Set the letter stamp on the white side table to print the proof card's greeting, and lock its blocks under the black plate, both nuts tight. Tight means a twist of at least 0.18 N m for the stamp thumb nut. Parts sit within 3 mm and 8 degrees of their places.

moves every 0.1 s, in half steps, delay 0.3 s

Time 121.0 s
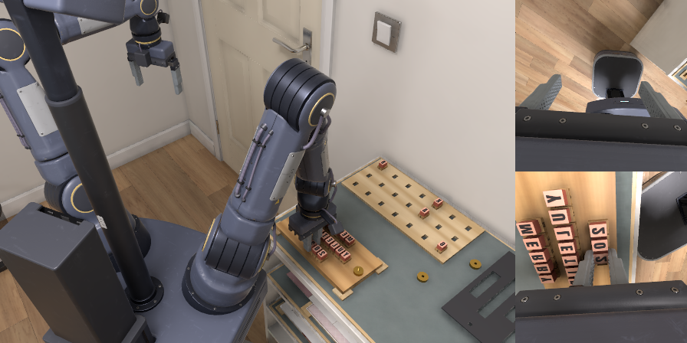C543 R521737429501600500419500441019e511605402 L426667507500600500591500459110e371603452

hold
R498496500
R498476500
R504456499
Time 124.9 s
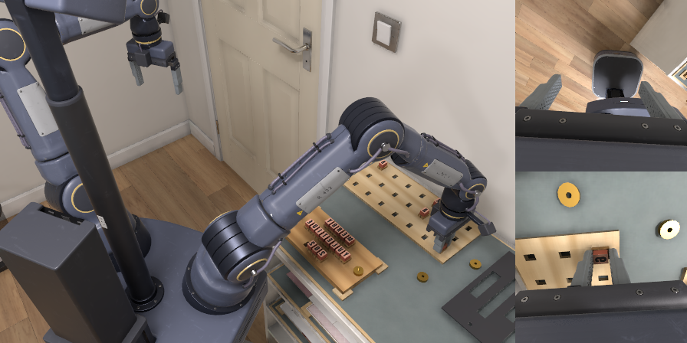C543 R602740427500600500419500441019e543631411 L427666507500600500591500459110e371603452

R474434505
R438442511
R409464515
R393482520
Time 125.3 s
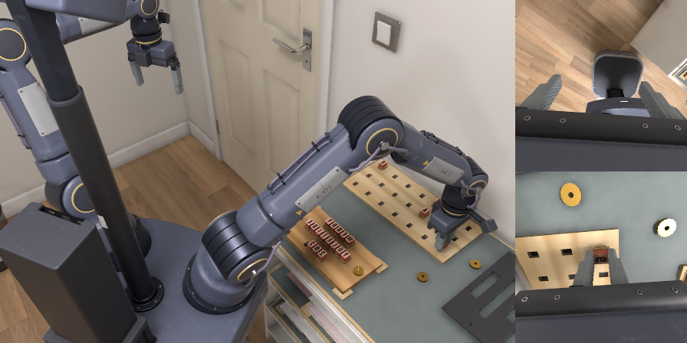C543 R602735427500600500419500441019e541629410 L427666507500600500591500459110e371603452

R387494521
R387496521
R389496522e456466476
R387496521e458470477
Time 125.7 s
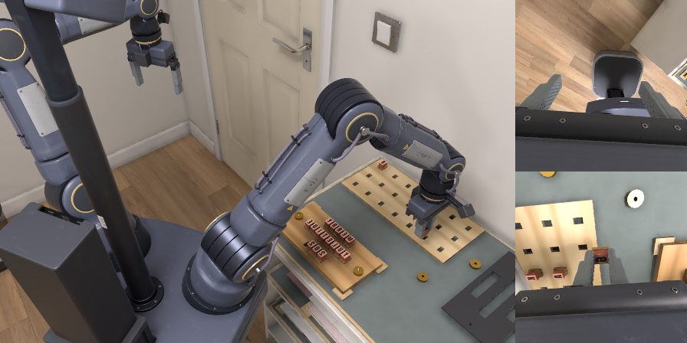C543 R586727430501600500419501441019e530618407 L427666507500600500591500459110e371603452

R389498522
R387498521
R387496521
R386496519
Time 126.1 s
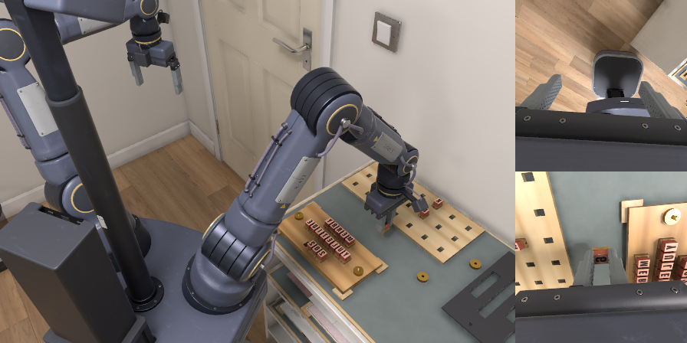C543 R563727434501600500419500441019e520610403 L427666507500600500591500459110e371603452

R386498507
R390498487
R403506473
R427518466
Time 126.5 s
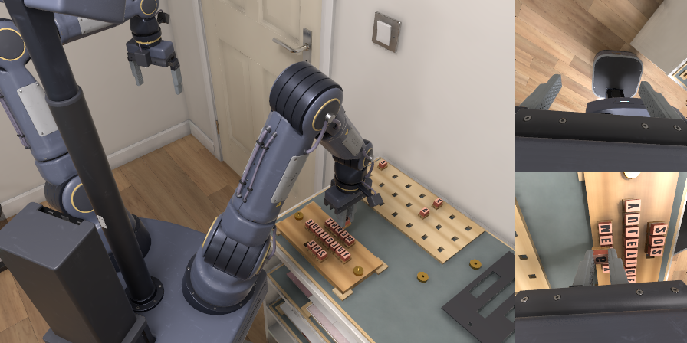C543 R540727439501600500419501441019e512606400 L427666507500600500591500459110e371603452

R457530471
R481536482
R495530493
R500516498
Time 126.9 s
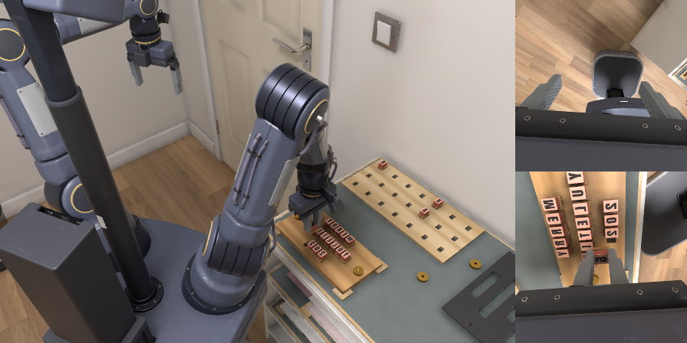C543 R520728435501600500419501441019e508603395 L426666507500600500591500459110e371603452

R500502500502500500500
hold
hold
R501506496
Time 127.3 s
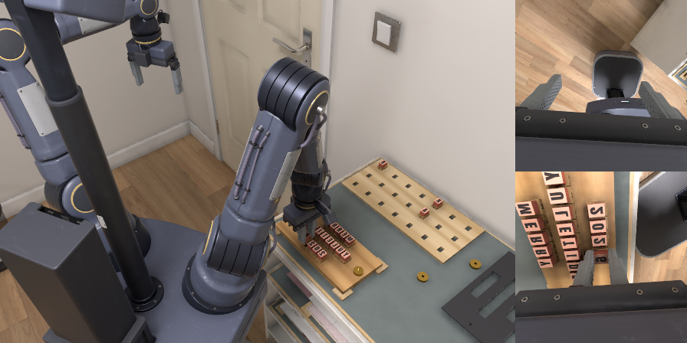C543 R518734433500600500419500441019e508604401 L427667507500600500591500459110e371603452

R503512496
R501514496
R501512496
hold
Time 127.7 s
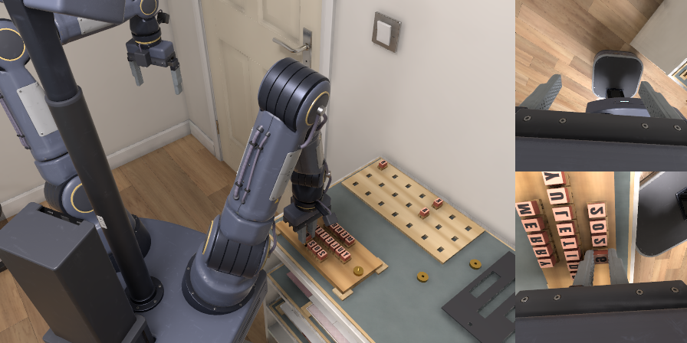C543 R518734433500600500419500441019e509604401 L426666507500600500591500459110e371603452

R498502498
hold
hold
R500500498500500500515
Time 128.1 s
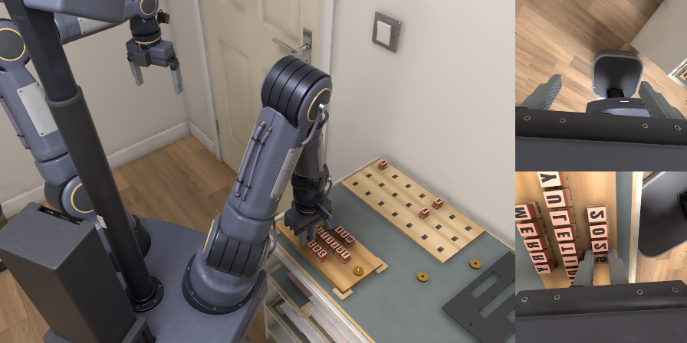C543 R519737432500600500419500442019e510605405 L426667507500600500591500459110e371603452

R500500498500500500510
hold
hold
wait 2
R498494500
